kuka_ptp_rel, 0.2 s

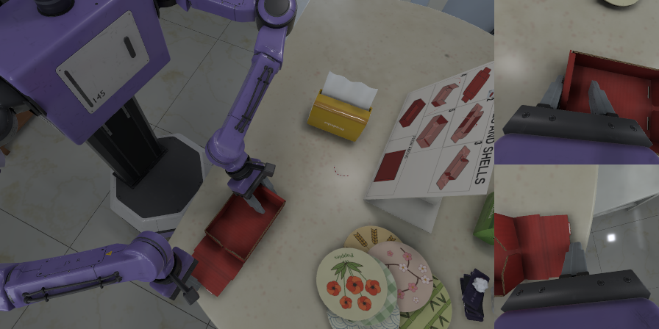R joints 51 62 114 114 29 86 22, 514 -256 16, 35 2 -94, 8 -100 1, 0. L joints 87 22 69 103 19 81 75, 540 22 20, 61 -1 -79, 0 -100 2, 49. Torso joints 667. Base. Camera 642 -220 814, -23 34 -91, 82 57 1

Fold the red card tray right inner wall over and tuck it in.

R: PTP_REL {A1 -6.24, A2 4.66, A3 1.77, A4 4.63, A5 -6.40, A6 -12.86, A7 14.02}
L: PTP_REL {A1 -0.01, A2 -0.04, A3 0.01, A4 -0.09, A5 0.03, A6 -0.04, A7 -0.04}
L: GRIP(49.9)
